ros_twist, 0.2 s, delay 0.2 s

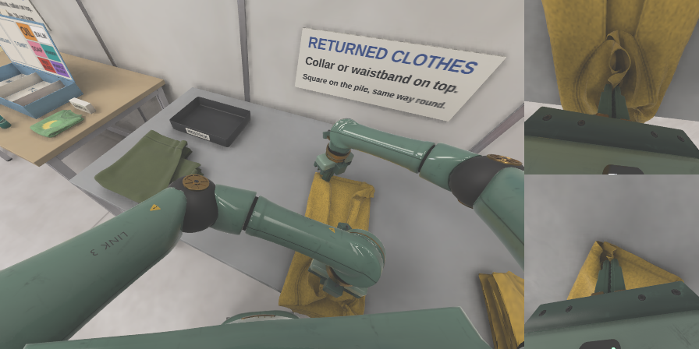R 542 -264 18, 0 0 -100, 32 -95 0, 2. L 218 -174 28, -1 0 -100, -54 -84 1, 3. Base. Head -4 52. Camera 135 -5 585, 61 -4 -79, -7 -100 0

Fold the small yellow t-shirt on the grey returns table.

right_twist: {linear: {x: 0.000, y: 0.000, z: 0.000}, angular: {x: 0.00, y: 0.00, z: 0.00}}
right_gripper: {position: 0.030}
left_twist: {linear: {x: 0.000, y: 0.000, z: 0.000}, angular: {x: 0.00, y: 0.00, z: 0.00}}
left_gripper: {position: 0.035}
cmd_vel: {linear: {x: 0.000, y: 0.000}, angular: {z: 0.00}}
head: {pan: 0.00, tilt: 0.00}
